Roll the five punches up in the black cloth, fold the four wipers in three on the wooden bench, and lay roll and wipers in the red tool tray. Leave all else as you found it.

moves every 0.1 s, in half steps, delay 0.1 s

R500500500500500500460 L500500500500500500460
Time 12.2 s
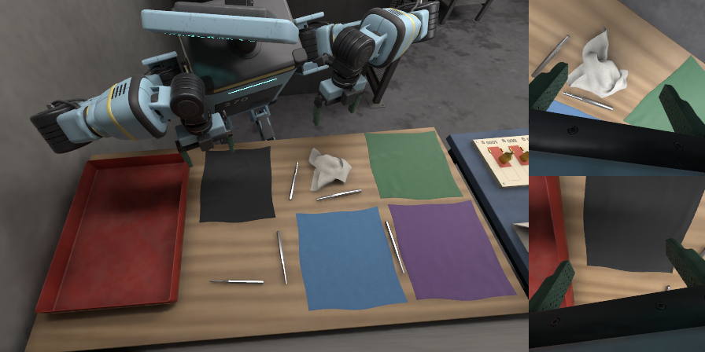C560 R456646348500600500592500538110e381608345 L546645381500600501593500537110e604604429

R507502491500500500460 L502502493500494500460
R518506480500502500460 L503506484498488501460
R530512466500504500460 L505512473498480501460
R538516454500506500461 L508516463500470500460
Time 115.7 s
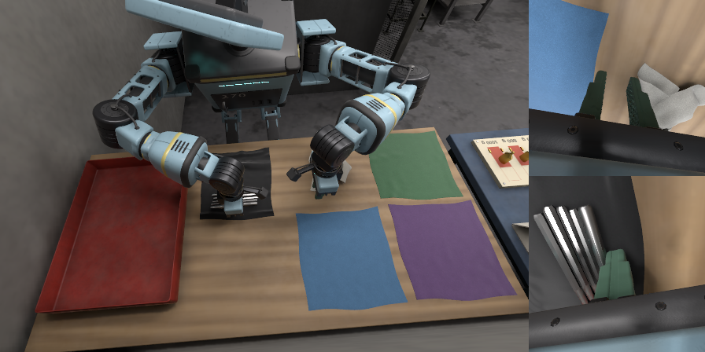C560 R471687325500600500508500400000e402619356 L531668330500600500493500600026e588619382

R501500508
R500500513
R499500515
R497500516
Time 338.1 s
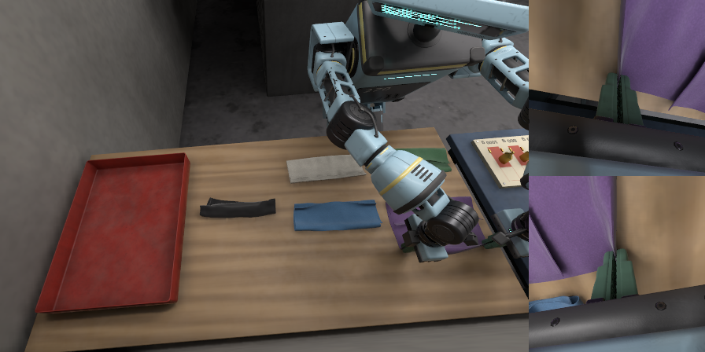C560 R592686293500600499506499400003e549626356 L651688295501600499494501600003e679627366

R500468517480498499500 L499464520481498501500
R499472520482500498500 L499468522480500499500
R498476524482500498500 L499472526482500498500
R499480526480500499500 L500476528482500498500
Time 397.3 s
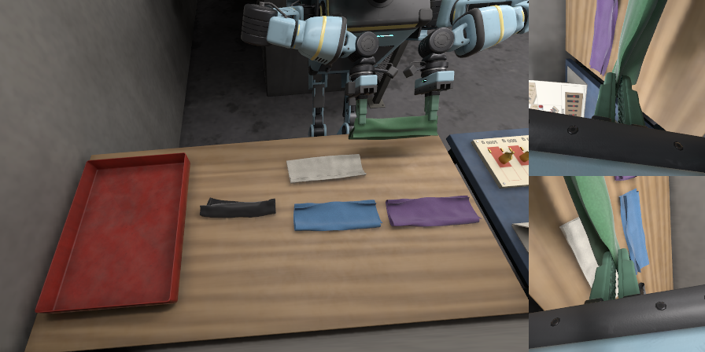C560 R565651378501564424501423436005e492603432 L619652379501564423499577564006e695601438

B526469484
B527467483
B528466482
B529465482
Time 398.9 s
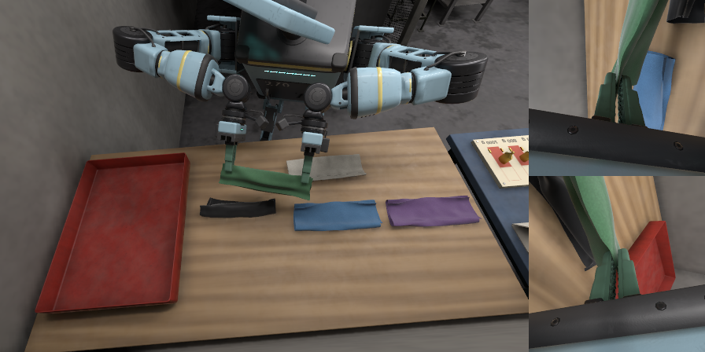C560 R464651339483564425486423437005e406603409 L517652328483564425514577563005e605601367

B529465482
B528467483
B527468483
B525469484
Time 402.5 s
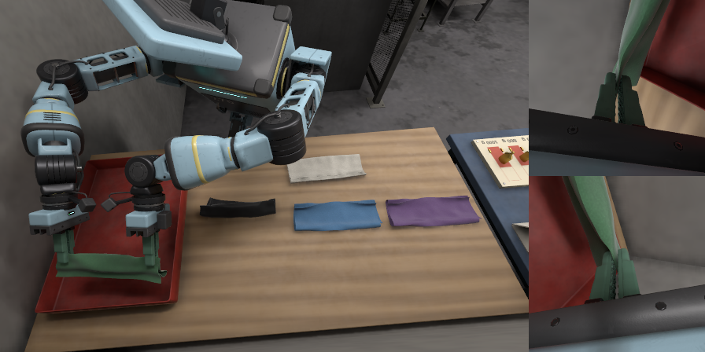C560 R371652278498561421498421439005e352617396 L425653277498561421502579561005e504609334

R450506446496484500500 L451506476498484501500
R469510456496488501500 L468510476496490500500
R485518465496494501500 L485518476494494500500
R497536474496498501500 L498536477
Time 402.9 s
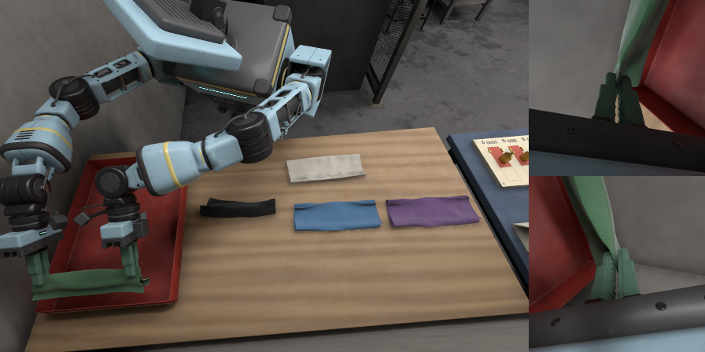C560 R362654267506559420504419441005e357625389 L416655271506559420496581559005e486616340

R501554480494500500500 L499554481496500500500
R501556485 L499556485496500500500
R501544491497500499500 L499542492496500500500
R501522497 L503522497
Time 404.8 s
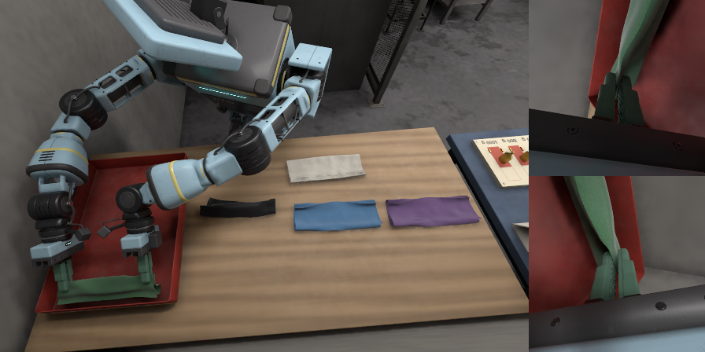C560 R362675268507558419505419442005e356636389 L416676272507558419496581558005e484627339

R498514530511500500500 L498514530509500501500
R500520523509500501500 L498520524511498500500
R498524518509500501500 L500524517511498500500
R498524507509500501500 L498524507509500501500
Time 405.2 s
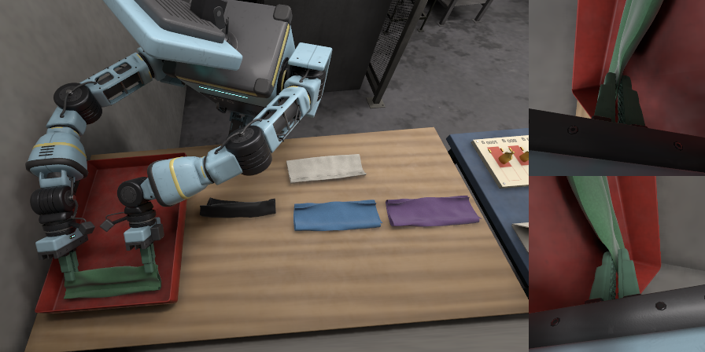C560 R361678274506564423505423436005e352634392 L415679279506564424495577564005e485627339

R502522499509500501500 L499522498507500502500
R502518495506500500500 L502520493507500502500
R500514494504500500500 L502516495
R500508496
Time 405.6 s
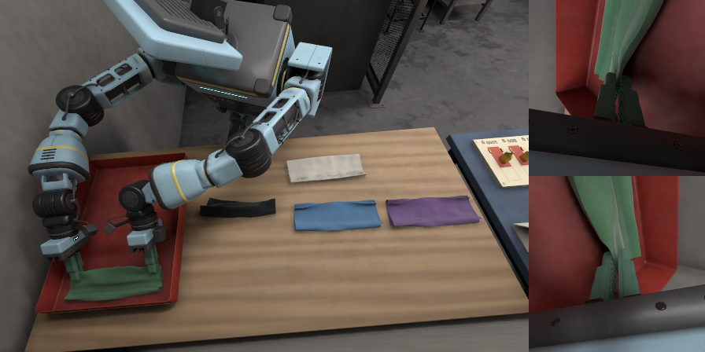C560 R361683275506569428505427432005e354636391 L415684279506569428494573569005e484630338

L499502498
hold
hold
R499502492 L499500492
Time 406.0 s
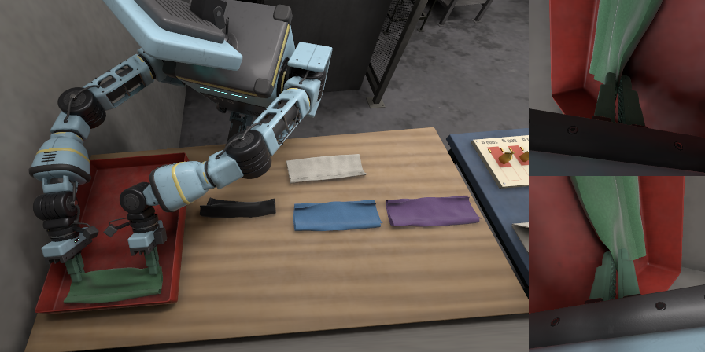C560 R361684274506569428506428431005e355636390 L415685279506569428494572569005e484630338

R500502483 L501500485
R501502487 L502502489
hold
hold
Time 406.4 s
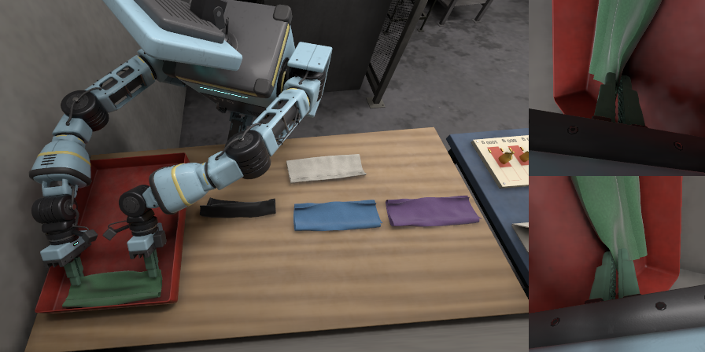C560 R361684272506569428506428431005e358637388 L415686276506569428494572569005e484631339

hold
R500498500500500500515 L500498500502500499515
L500496500
R501496502 L498494501
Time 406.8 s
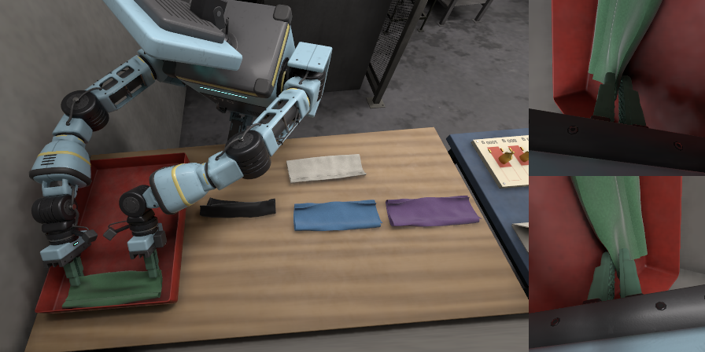C560 R361684272506569428506428431014e358637388 L415685276506569428495572569013e484631339

R501498502
L500498500
hold
hold
hold
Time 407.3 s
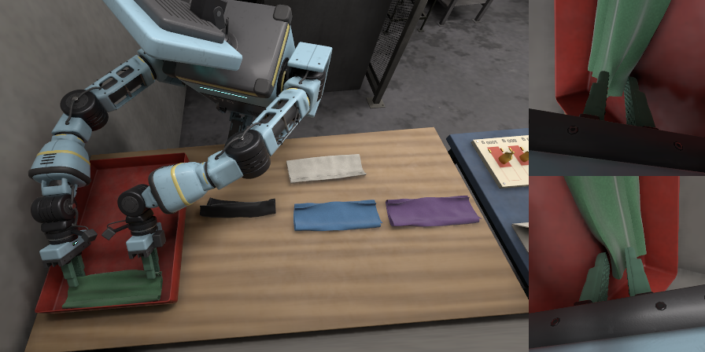C560 R361683272506569428506428431020e357637388 L415685277506570429495572569020e484630339

R499496513 L499496515
R498492529 L498492530
R496484542 L496484540
R496478546 L497478544
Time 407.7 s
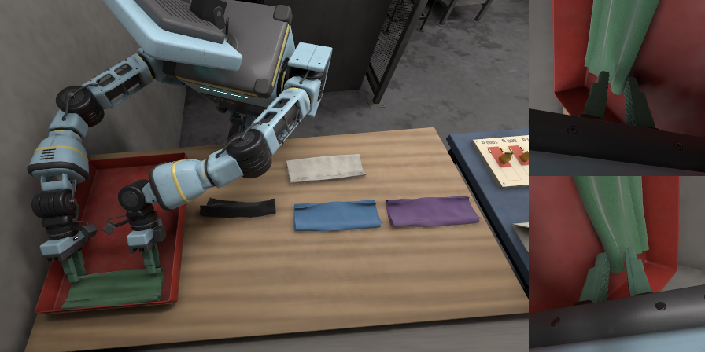C560 R361682276506569428506428431020e354635391 L415683281506570428495572569020e485629338

R496466542502500499500 L498468541
R497464533504500500500 L499462532503500501500
R500474517 L499474520
L500492506502500499500
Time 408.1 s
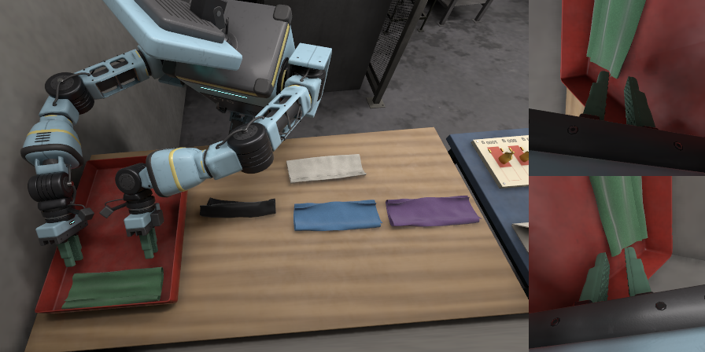C560 R360675285505570429506429430020e347629399 L415676289505570429494571570020e486624338

hold
R500502500
R503494501500500500480 L500494500500500500480
R503466497 L501466497
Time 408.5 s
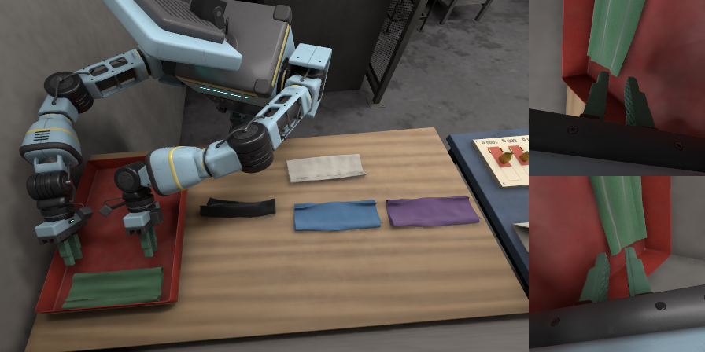C560 R360675285506571429506429430020e346629399 L415676289506571429495571570020e486623338

R504434492 L504434492498500501500
R505418492497500499500 L505420492
R504424494e509464497 L505426492
R503454497 L502454495
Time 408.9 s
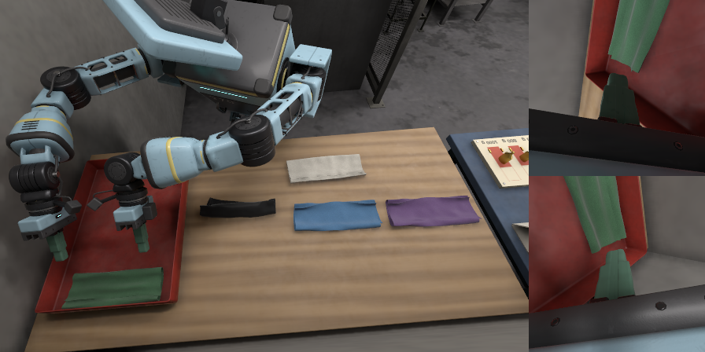C560 R361661283506570429505428431000e347624399 L415662288505570429494572570000e488617339

L501484497
R497502499
L499500498497500499500
hold
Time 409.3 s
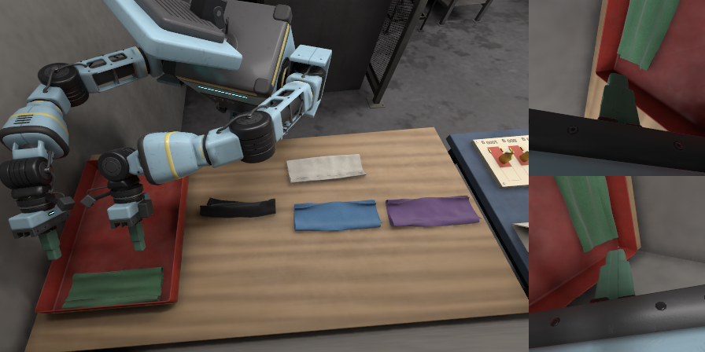C560 R361657283506570429505428431000e348621398 L415658287506570429494571570000e488614339

hold
hold
B499502501
B496504502
B494507504
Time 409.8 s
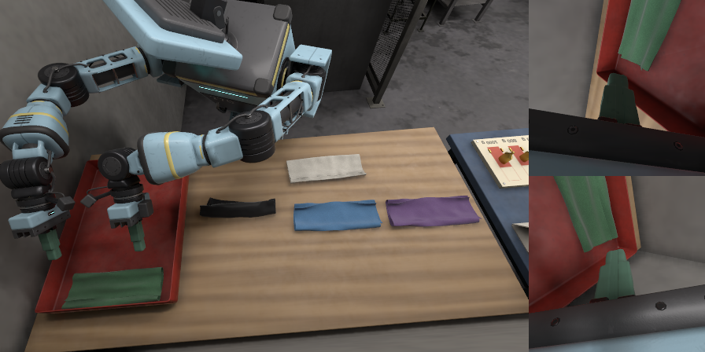C560 R362657283506570429505428431000e349621398 L416658287506569428495572569000e488614340

B492510505
B489513507
B487515508
B485518510
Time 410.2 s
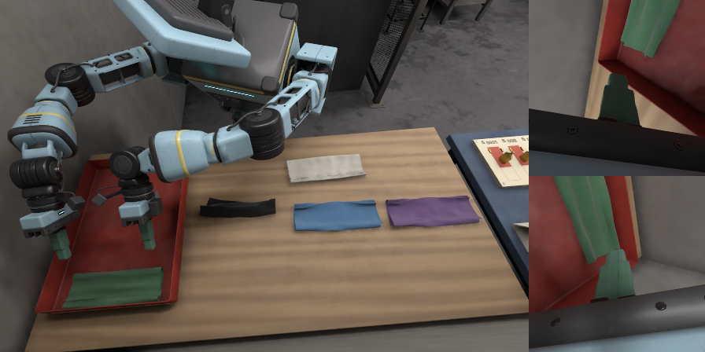C560 R369657283507570429507428431000e355621398 L423658288507569428494572569000e495614342

B482520511
B480522512
B478525514
B477527515
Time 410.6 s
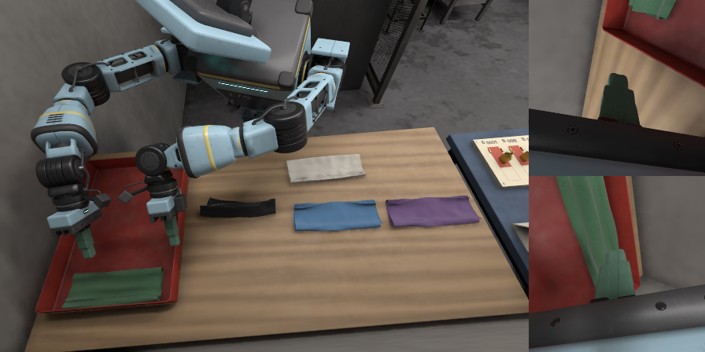C560 R386657284509570429509428431000e367621399 L439658291509569428491572569000e509614347

B475529516
B473531517
L501500502 B472532518
B471533518
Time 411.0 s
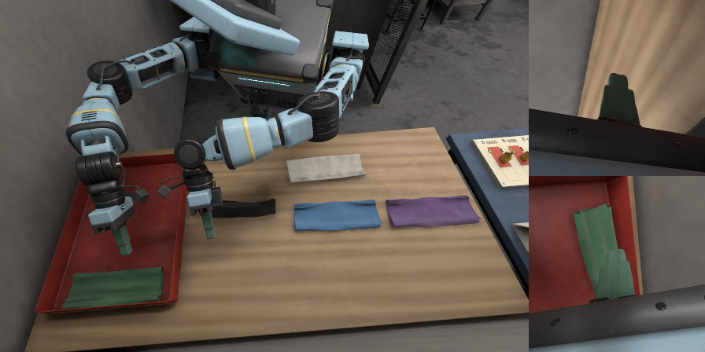C560 R410657286513570429512428431000e385621399 L463658295513569429488572568000e530614354

B469535519
B468536520
B467537521
B467538521
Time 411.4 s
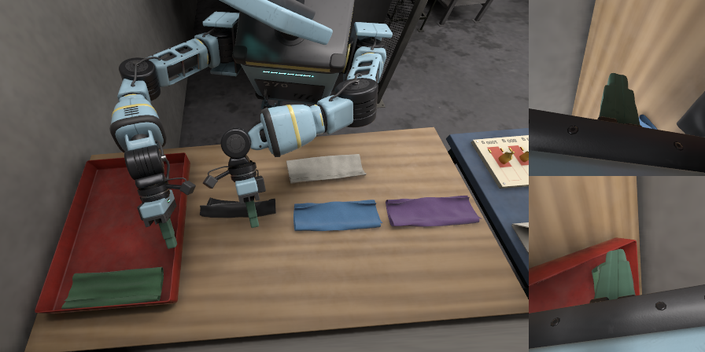C560 R438657290517570430516428432000e407621402 L491658302517569430484572567000e554614365

B467538521
B466538521
B466539521
B466539521
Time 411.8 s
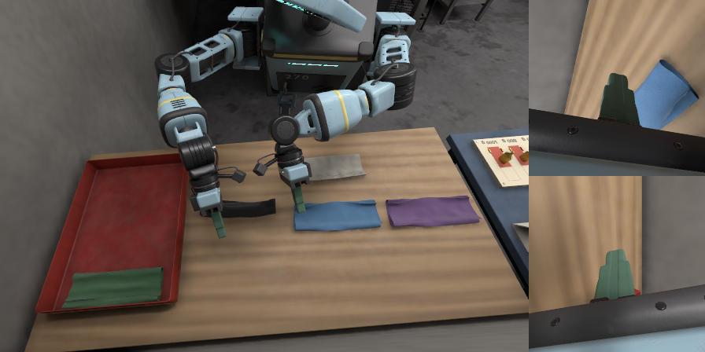C560 R469657296522570432521428433000e431621406 L521658312522569431480572566000e581614379

B466538521
B467537521
B468537521
B469536520
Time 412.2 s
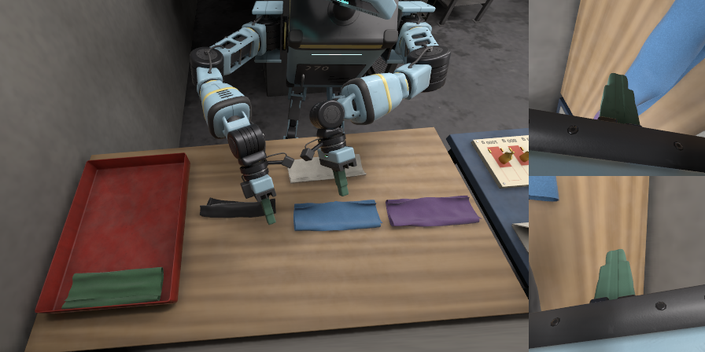C560 R500657304526570433525428435000e455621411 L551658324526569433475572565000e606614394

B469535519
B470534518
B472532518
R500500500 B474530517
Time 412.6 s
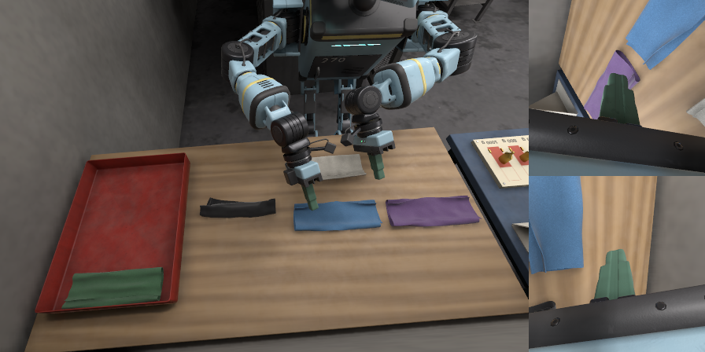C560 R528657314530570435529428437000e477621418 L578658336530569434472572563000e628614410

B475528516
B477526514
B479525513
B481523512
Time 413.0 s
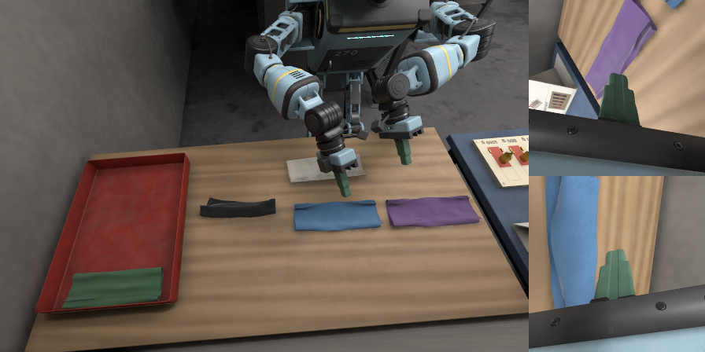C560 R551657323533570436532428438000e494621424 L599658347533569436469572562000e645614424

B483520511
B485517510
B487514508
B489512507
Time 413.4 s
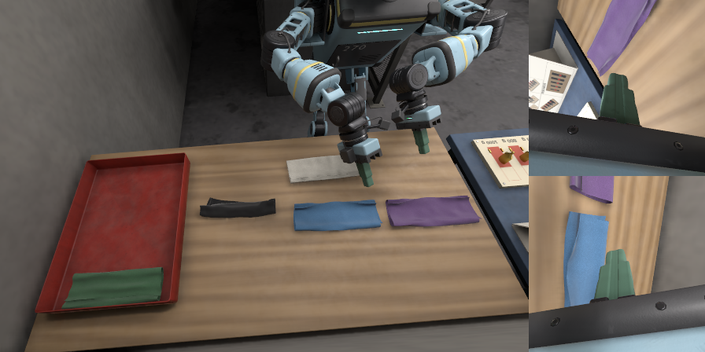C560 R566657330535570437534428439000e506621429 L613658356535569437466572561000e657614434

B492510505
B495507503
B497503502
hold
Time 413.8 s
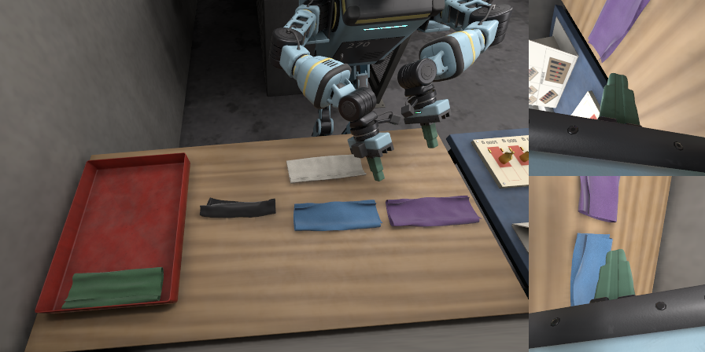C560 R573657333536570438535428440000e512621431 L620658360536569438465572560000e663614439

hold
hold
hold
hold
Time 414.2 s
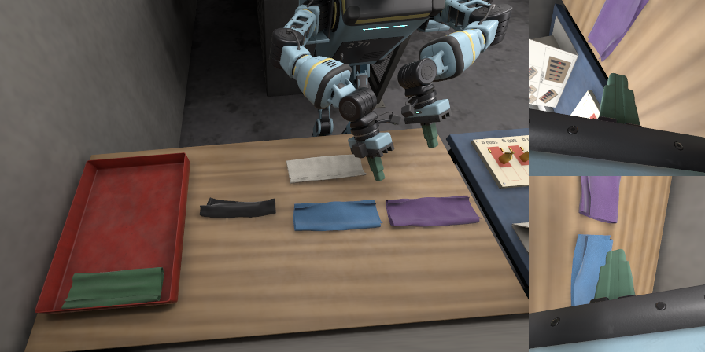C560 R573657333536570438535428440000e512621432 L620658360536569438465572560000e663614439

hold
R509500495500506500500 L514500486500506500500
R521502488500512500500 L531502469500512500500
R534506483498516501500 L547508453500516500500
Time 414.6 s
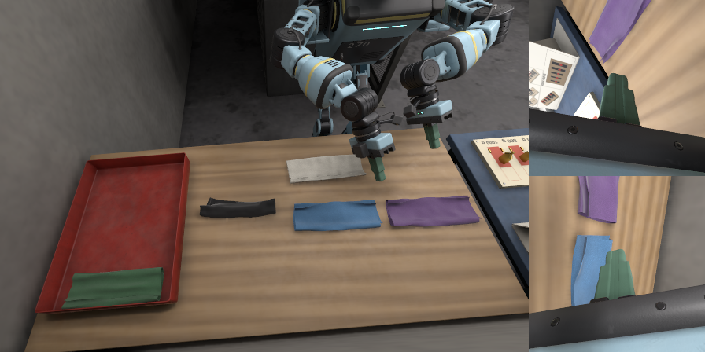C560 R574657332534570437533428439000e513621431 L622658358535569437467572561000e664614439

R538512482498520501500 L552514445500520500500
R538518482497522499500 L553518442497522499500
R536522482497522499500 L550520445497522499500
R533524486497522499500 L545524447498522501500
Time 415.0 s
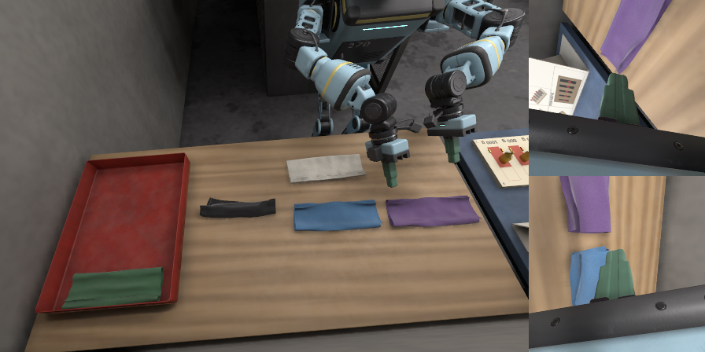C560 R583660329525569432523427435000e522620428 L634662347525569432477573565000e674617438

R531528486498520501500 L543526448498522501500
R532534488500520500500 L540532451497520499500
R530540489500520500500 L534536453497520499500
R524540491497518499500 L528540460498518501500
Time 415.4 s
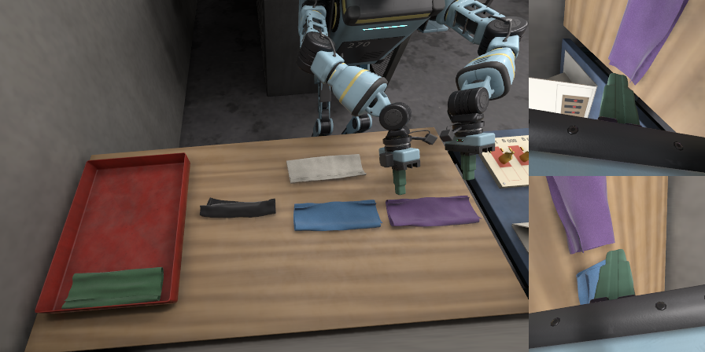C560 R590667326514568428513427433000e534622426 L643668336514568428488573567000e680623437

R521540494497514499500 L524540468498514501500
R516534496498510501500 L517534477498510501500
R510524498498508501500 L511524483498508501500
R504514500 L505514492
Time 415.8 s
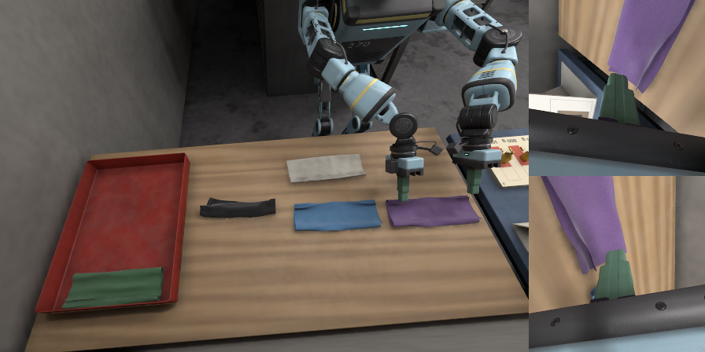C560 R594675324506567426506426433000e543626424 L647676329506567426494574567000e681630437

L501504497
hold
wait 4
L498498501
hold
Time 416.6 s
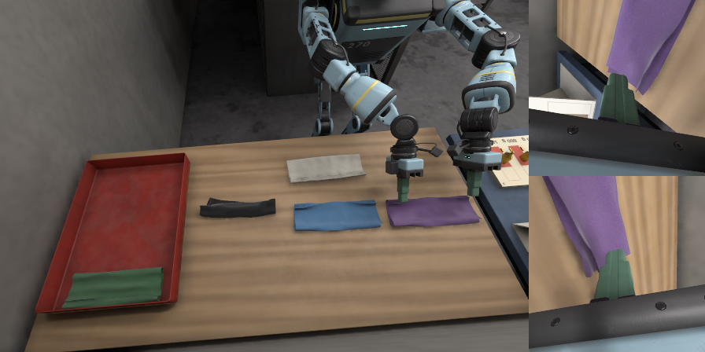C560 R594676324506567426505426433000e544627424 L648677328506567426495574567000e681632437

hold
hold
R500504496 L500506496
R500512494 L499512492
R501518491 L498520490
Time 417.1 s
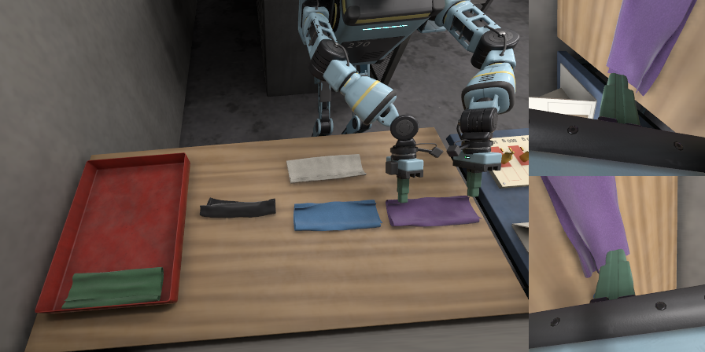C560 R594677324506567426505426433000e544628424 L648678328506567426495574567000e680632437

R500522489 L500522487
R503522490 L499522485
R502522489 L499522485
R500522489 L499522485
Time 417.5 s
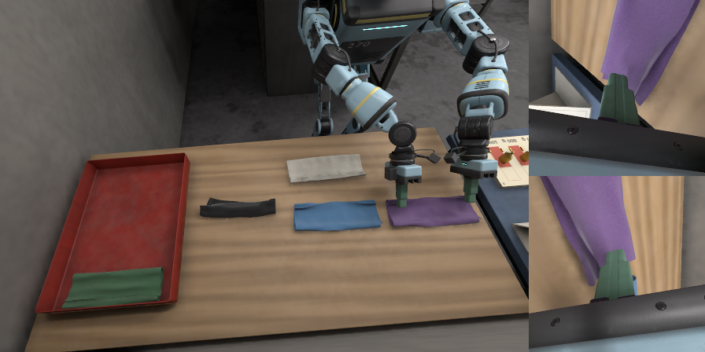C560 R595681322506567426505426433000e547631424 L647683325505567426495574567000e675636436

R500522489 L500522487
R501516491 L499518492
R500512494 L502510493
R501504497 L500504496
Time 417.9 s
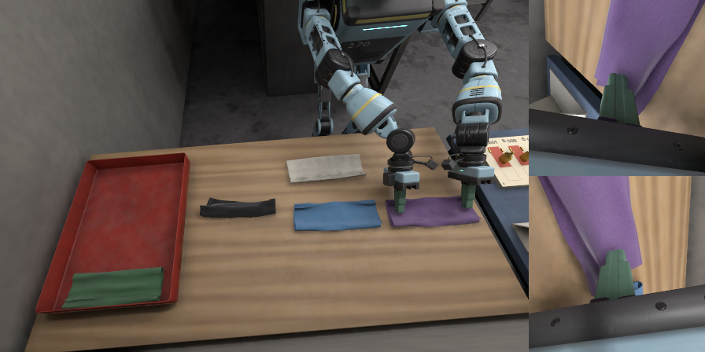C560 R595685319506567426505426433000e550635424 L647687323505567426495574567000e669640436

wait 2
L500502500
hold
R500502500 L500502500
R500504500 L500504500
hold
R500504500 L500504500
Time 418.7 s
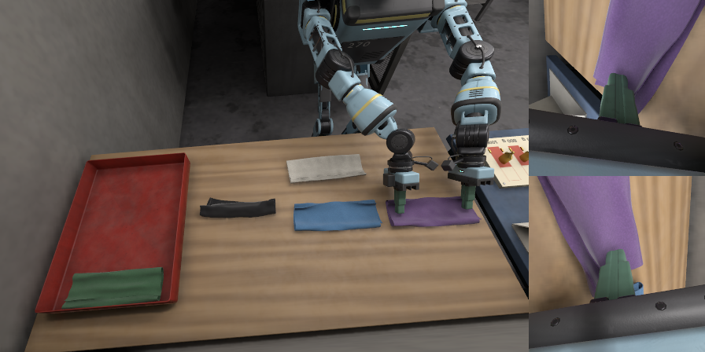C560 R595686319506567426505426433000e551636424 L647687322506567426495574567000e667641436

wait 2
R500504513 L499504513
R498504530 L497504531
R496504548e449464500 L496504548
R494504560 L497504561
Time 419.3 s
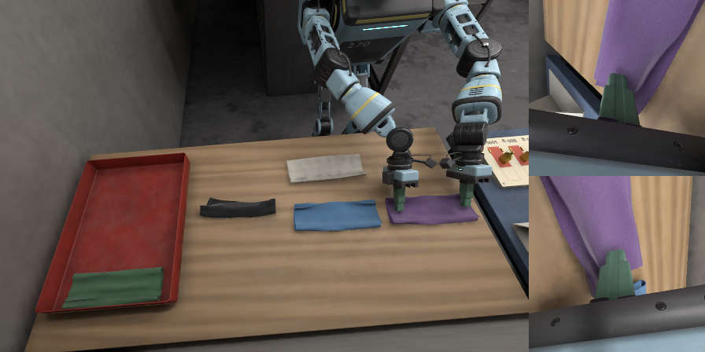C560 R595686322506567426505425434000e547634424 L647687325506567426495575566000e674639436

R492504565 L497504567
R494504564 L496504565
R494504564 L496504565e550476514
R494506564 L496504565
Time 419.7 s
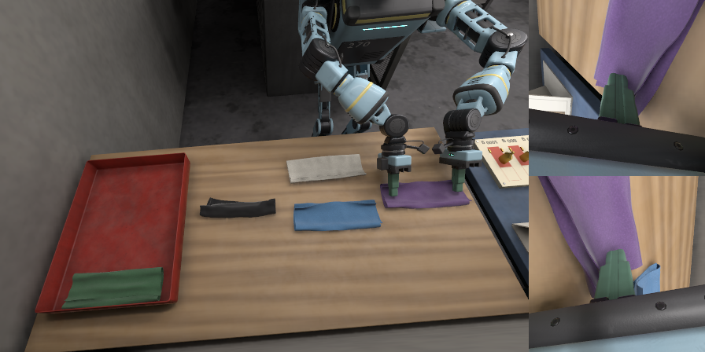C560 R594686336506566425505425434000e536626425 L646687339506566425495575566000e690633438

R494506564 L496504565
R494506564 L494504566
R494506564e471484509 L496504565
R494506564e474482510 L496504563
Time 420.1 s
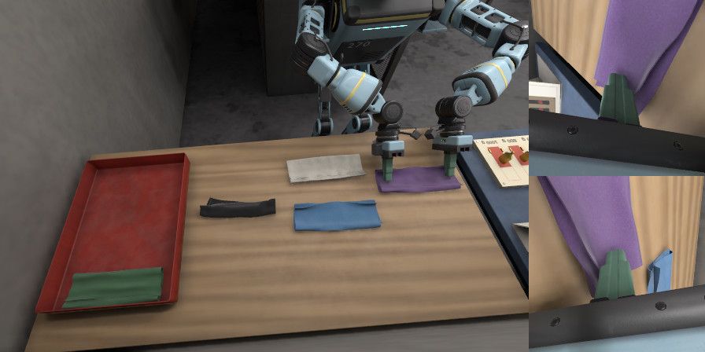C560 R593686349506566425505425434000e527623426 L645687353506566425495575566000e699630441

R494506558 L495506557
R495504551 L497504550502500499500
R496504540 L497504539
R497504527 L500504528
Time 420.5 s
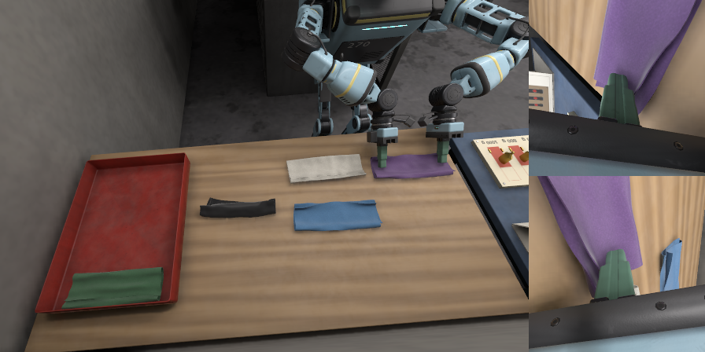C560 R592686362506566425505425434000e522620428 L644687366506566425495575566000e704628444

R497504516 L499504515
hold
L500504500
hold
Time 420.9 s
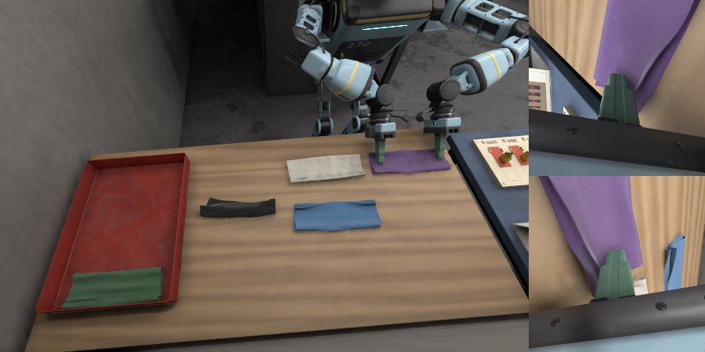C560 R591686366506566425505425434000e521620429 L644687370506566425495575566000e706628445

R499504503 L501504502
R499504513 L499504513e503490503
R498504529 L498504530
R496506546 L496504546
R494504558 L496504559
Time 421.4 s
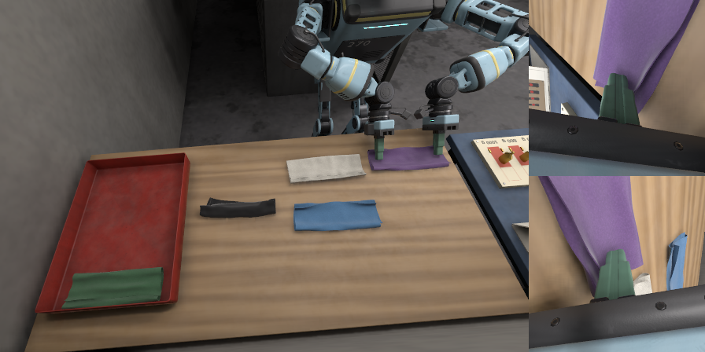C560 R591686370506566425505425434000e520619429 L643687374506566425495575566000e707626445

R493504562e488492507 L496504563
R495504562e491492505 L496504563e511496507
R494504564e489496504 L496504565e508492505
R495504562e494496502 L496504563e505496502
